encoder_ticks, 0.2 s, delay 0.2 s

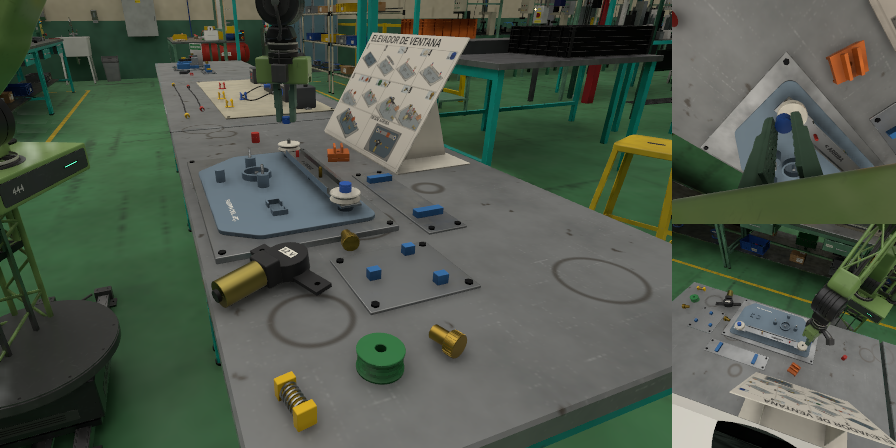R joints 1 33 103 0 44 -87, 829 -11 89, -1 0 -100, 100 -8 -1, 19. Torso joints 561. Base. Camera 1014 -997 301, -7 90 -42, 100 7 -1
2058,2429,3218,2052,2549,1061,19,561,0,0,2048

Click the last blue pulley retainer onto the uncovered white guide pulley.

2075,2443,3215,2048,2537,1047,0,561,0,0,2048
